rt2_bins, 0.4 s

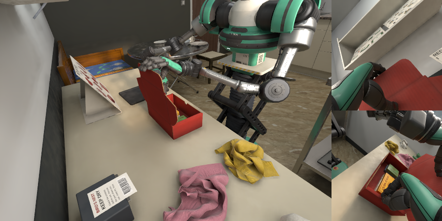R 465 -126 888, 2 0 -100, 4 100 0, 0, tips 14 41 124, 21 49 125, 4 49 124, -12 47 121, -27 49 109. L 581 -29 1050, 91 -5 -42, -42 2 -91, 78, tips 15 0 124, 21 -93 125, 4 -93 125, -13 -94 121, -27 -95 107. Base. Camera 857 562 1298, -42 -73 -54, -84 54 -8

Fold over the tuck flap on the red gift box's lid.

0 128 128 128 128 128 128 255 128 128 128 128 128 128 128 128 128 128 128 128 128 128 128 117 129 124 125 76 129 49 128 128 128 127 129 128 128 128 128 128 128 128 128 128 128 128 128 128
